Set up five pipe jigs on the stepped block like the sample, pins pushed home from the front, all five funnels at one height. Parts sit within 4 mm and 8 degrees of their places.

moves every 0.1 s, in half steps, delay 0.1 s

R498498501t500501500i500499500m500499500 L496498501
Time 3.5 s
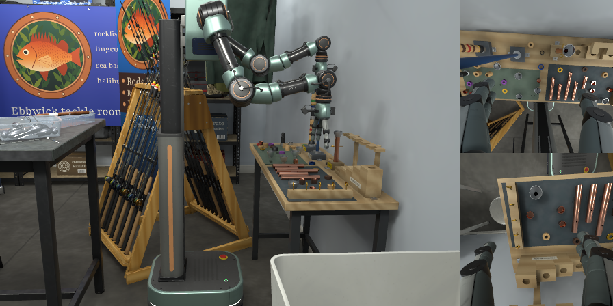C513 R591575626500600500494500600126t500425646i512574647m488574647e512530624 L615537744500600500506500400126t500575645i512426647m488426647e540506750

R496500500501502497500t500509500i500491500m500491500 L493508505497500499500
R493504499503506497500t500512500i500488500m500488500 L486522508491502499500
R488510496508514493500t500511500i500489500m500489500 L473544513483504500500
R483516494513522489500t500508499i500490499m500490499 L458568519475506497500
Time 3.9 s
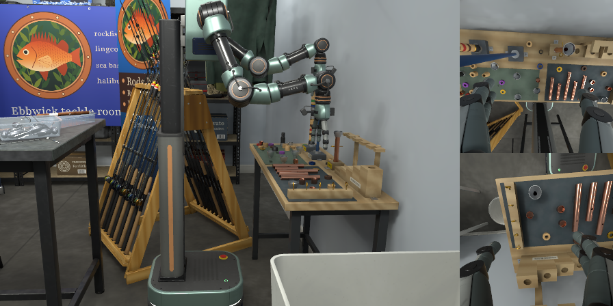C513 R591576626502600502497498600112t500435646i512564647m488564647e511530623 L613541744500600496505496400126t500575645i512426647m488426647e538508751

R476520494516528487500t500507500i500489500m500489500 L442580523473506496500
R476518499518530486500t500506500i500489500m500489500 L429578522473504498500
R475514501519530488500t500506500i500488500m500488500 L422568520478502498500
R475512501522530489500t500507500i500489500m500489500 L414562521483502500500
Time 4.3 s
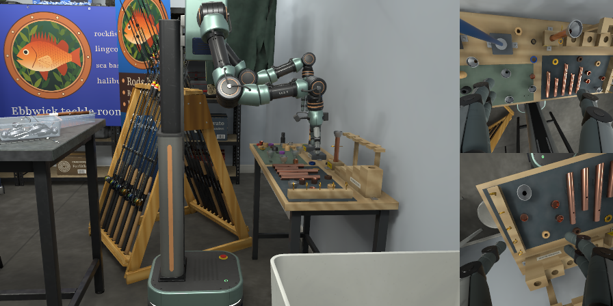C513 R586581625514598514521483596090t500444646i512550647m488550647e498528612 L598560749502597474501474403126t500575645i512426647m488426647e520526761

R473512502522530491500t500507500i500489500m500489500 L411554520490500502500
R474512504521530494500t500508500i500488500m500488500 L404550519495498504500
R474510504521530494500t500509500i500488500m500488500 L401546516498496505500
R474508504521530494500t500509500i500488500m500488500 L403542515500494506500
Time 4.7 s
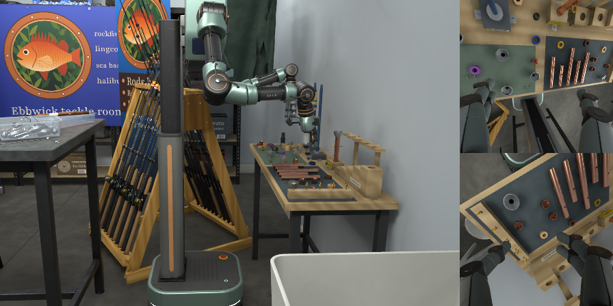C513 R582584626523594524538468587071t500451646i512539647m488539647e490525605 L580570752500595470502470405126t500575645i512426647m488426647e505534765

R474508504521530494500t500509500i500489500m500489500 L401540511503494507500
R474510504521530494500t500509500i500495500m500495500 L399540510506494509500
R475510501521532494500t500512500i500496500m500496500 L396540509505494507500
R475510501521530494500t500512500 L399536506504494505500
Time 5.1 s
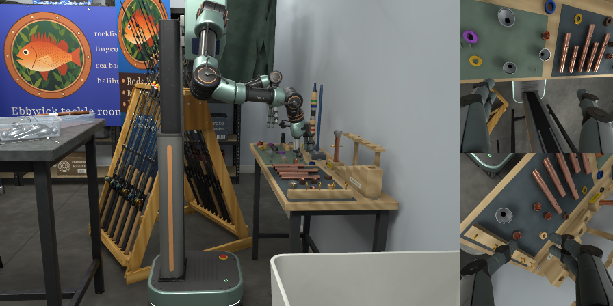C513 R576586626536588533557452567048t500463646i512528647m488528647e478519597 L555580755497596472509473404126t500575645i512426647m488426647e479539765

R474510500521530494500t500503499i500495499m500495499 L396538505504494505500
R475510497520532492500t500512497i500488497m500488497 L396536505503494503500
R474510495520532492500t500505499i500497499m500497499 L395536505503496503500
R474510495519532493500t500513497i500494498m500494498 L396534505503496503500
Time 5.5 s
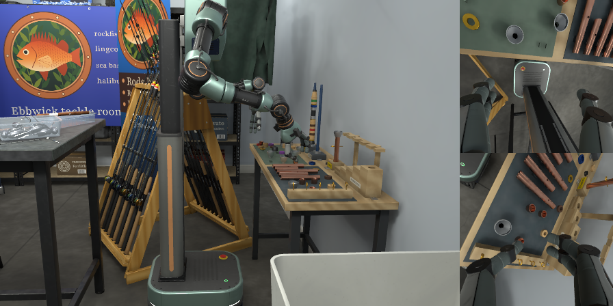C513 R571589626547581536566441546032t500473644i512521645m488521645e471515594 L535587756496597475514475404126t500575645i512426647m488426647e462538765

R473508491518532491500t500498501i500506501m500506501 L397532507503496503500
R472508490518532491500 L395530507504494505500
R471508488518530491500 L398528508504494505500
R471508486517532489500i500503501m500503501 L402524509504496505500
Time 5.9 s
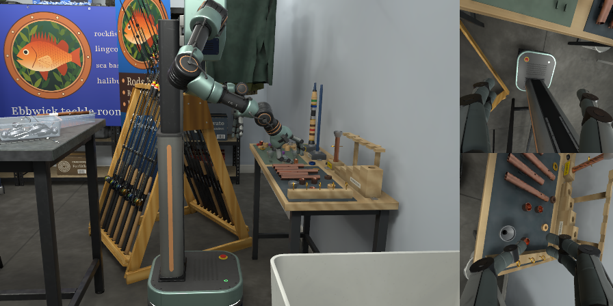C513 R566591624560572534570432520033t500474645i512524646m488524646e463511592 L512594757494597477518479404126t500575645i512426647m488426647e440530765

R468508485515532490500 L419518508504496505500
R468506485515532490500 L445510507
R469504482515534488500 L472504505501498502500
R467504481515534488500
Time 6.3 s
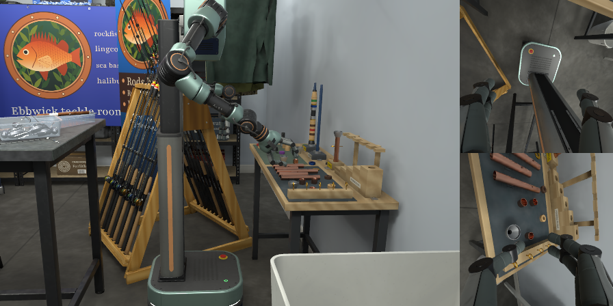C513 R559592620573563526566425494036t500473645i512526647m488526647e455508594 L497598758492598479521481404126t500575645i512426647m488426647e426521766

R467504481513532490500 L501500502
R464504480513534490500
R465502482513534489500
R463502482511534489500
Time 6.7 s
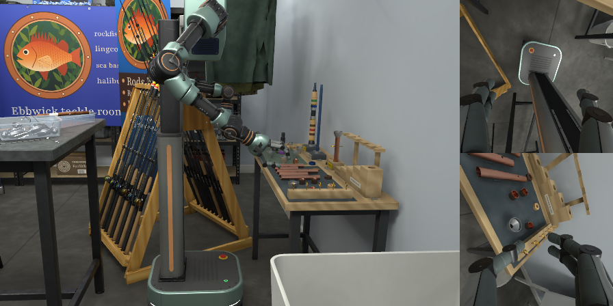C513 R551593614584553509553422468036t500473645i512526647m488526647e444508600 L497598758492597479521481404126t500575645i512426647m488426647e425520766

R463502482512534491500
R465502484512534491500
R465502484513536490500
R465500484512536491500
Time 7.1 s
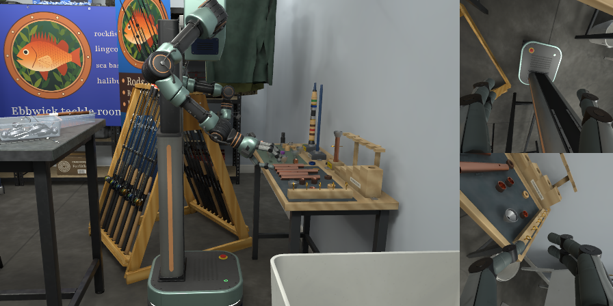C513 R544593610588548494539422451036t500473645i512526647m488526647e439508606 L496598758492597479521481404126t500575645i512426647m488426647e425520766

R466500485512534493500
R467502487512534493500
R467502487512536491500
R470502488513536490500
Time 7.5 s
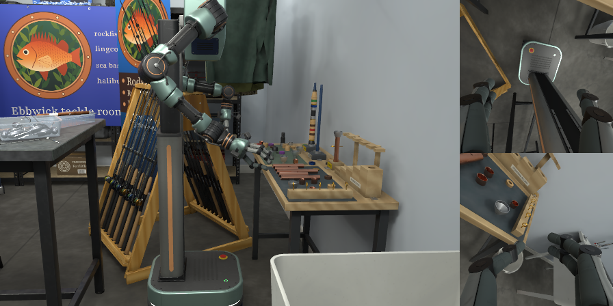C513 R536594606586544475519426435036t500473645i512526647m488526647e433509614 L496598758492597479521481404126t500575645i512426647m488426647e425520766

R470502490514534492500
R470502490512534493500
R472500490512534493500
R472502490514534492500
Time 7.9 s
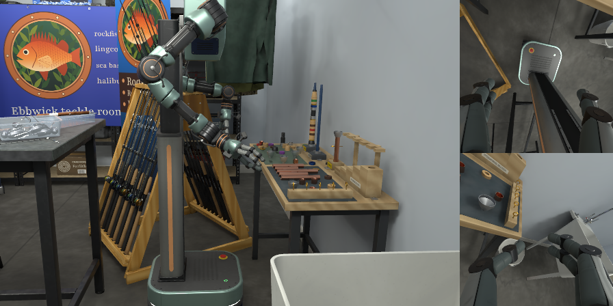C513 R529594603579542456495433426036t500473645i512526647m488526647e430511622 L496598758492597479521481404126t500575645i512426647m488426647e425520766

R472502490513534490500
R474502489513534490500
R474502489512534491500
R474502489512536491500
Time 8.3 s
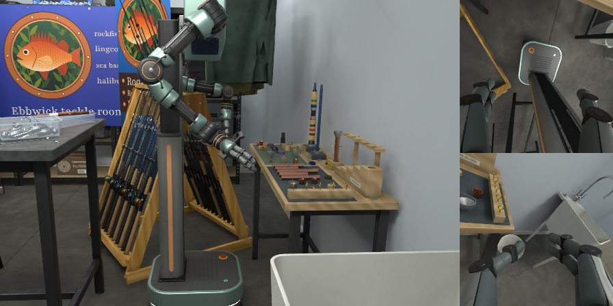C513 R522595600568542440468443424036t500473645i512526647m488526647e428513630 L496598758492597479521481404126t500575645i512426647m488426647e425520766

R472502490513534490500
R471502488513534490500
R471504486512534491500
R471502488512536491500
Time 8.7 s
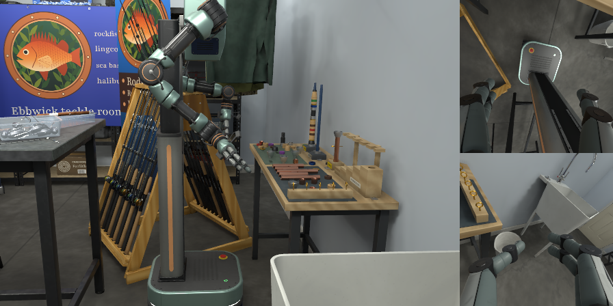C513 R516596597555544429448452429036t500473645i512526647m488526647e428513633 L496598759492597479521481404126t500575645i512426647m488426647e425520766

R470502488512536491500
R470502488510534492500
R468502489509534490500
R468502489509536490500
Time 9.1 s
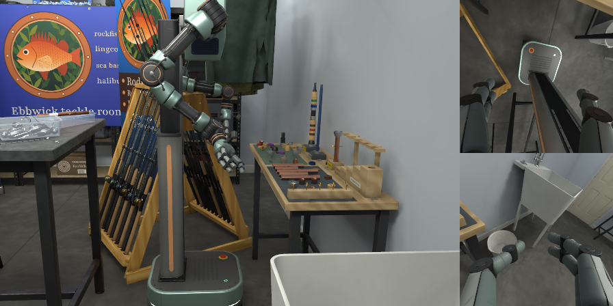C513 R508596594538547420427462443036t500473645i512526647m488526647e428515636 L496598759492597479521481404126t500575645i512426647m488426647e425520766

R467502492510536492500
R467504494508534493500
R473502496507528495500
R481500497503520497500
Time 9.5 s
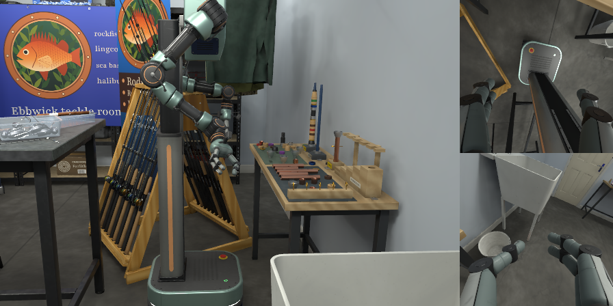C513 R500597592520550416413471462036t500473645i512526647m488526647e429516636 L496598758492597479521481404126t500575645i512426647m488426647e425520766

R491500499502510499500
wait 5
R502498499
hold
hold
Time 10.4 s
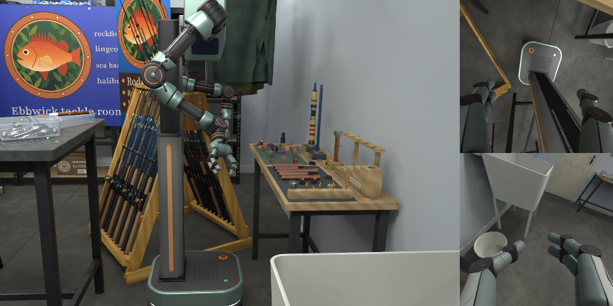C513 R498597592515552416410472467036t500473645i512526647m488526647e429516636 L496598759492597479521481404126t500575645i512426647m488426647e425520766

hold
B500500502
B500500507
B501500514
B501500522
B501500529
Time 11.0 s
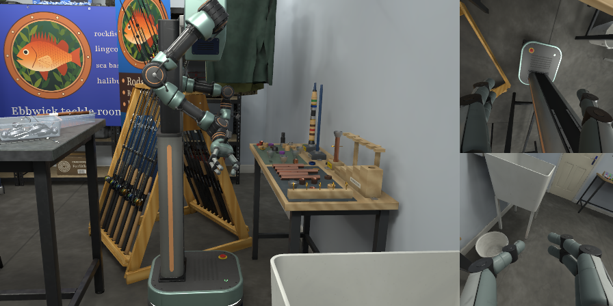C513 R502597593517552416411472464036t500473645i512526647m488526647e433516635 L495598759492597479524481405126t500575645i512426647m488426647e423520765

B501500536
B502501543
B503501549
B503500553
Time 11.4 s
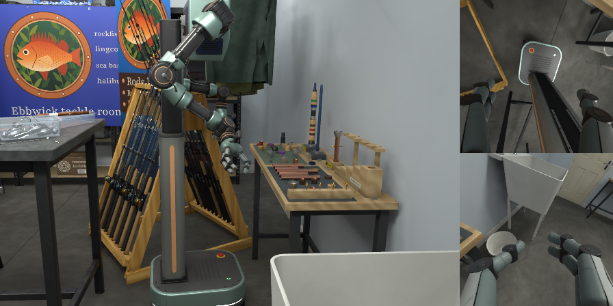C513 R514597598526552418415472456036t500473645i512526647m488526647e440516632 L490598762494597478534481408126t500575645i512426647m488426647e419520761

B502500558
B502501565
B503501568
B503501572
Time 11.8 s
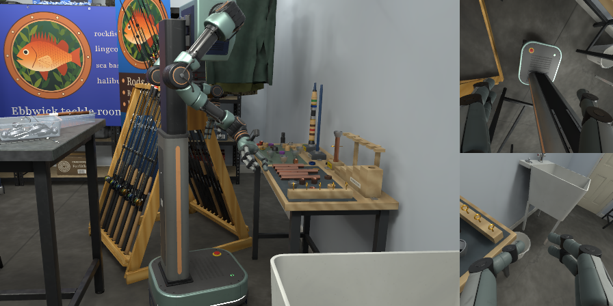C513 R534597609540552424424472441036t500473645i512526647m488526647e455516630 L482598767498597478549481415126t500575645i512426647m488426647e411520753

B503501576
B504500577
B504500579
B503501581
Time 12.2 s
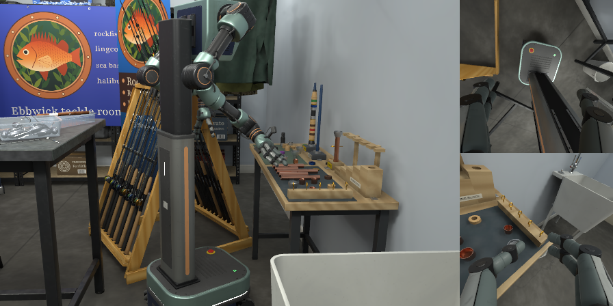C513 R556597629556552435440472425036t500473645i512526647m488526647e475516631 L469598770504597478568481429126t500575645i512426647m488426647e404520740

B503501581
B504501584
B504501584
B503501580
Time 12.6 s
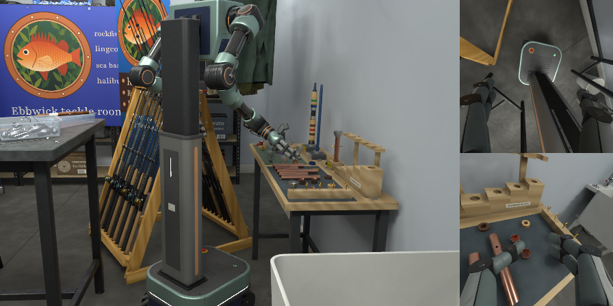C513 R575597655571552452461472412036t500473645i512526647m488526647e496516636 L455598770509597480584481448126t500575645i512426647m488426647e399520724

B503501578
B503500575
B504500575
B503501570
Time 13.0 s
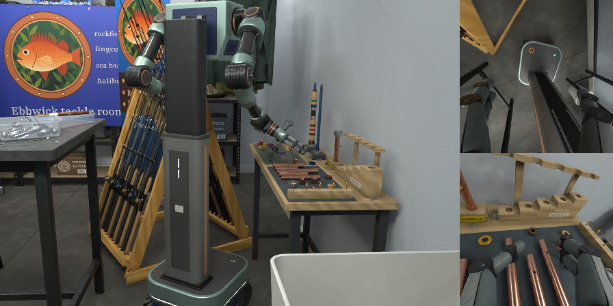C513 R587597688581552472486472405036t500473645i512526647m488526647e517516650 L440598766514597483594481473126t500575645i512426647m488426647e399520705

B503501566
B503501561
B503500557
B502500551
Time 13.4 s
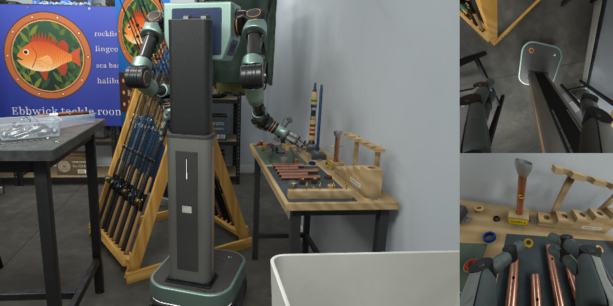C513 R590597710585552487503472404036t500473645i512526647m488526647e526516659 L431598761517597486598481490126t500575645i512426647m488426647e401520696

B501500545
B501501538
B502501531
B502500525
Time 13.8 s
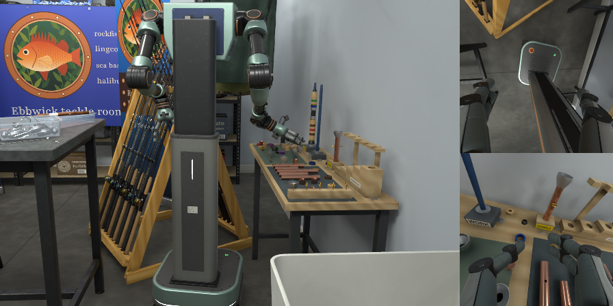C513 R589597728586552499516472405036t500473645i512526647m488526647e534516669 L425598756519597488598481504126t500575645i512426647m488426647e405520688

B501500518
B500500511
hold
hold
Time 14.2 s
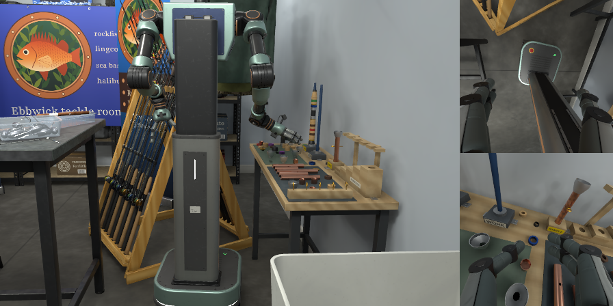C513 R588597736585552504522472407036t500473645i512526647m488526647e536516673 L423598755520597489598481510126t500575645i512426647m488426647e406520684

hold
hold
hold
R501506502500504500500
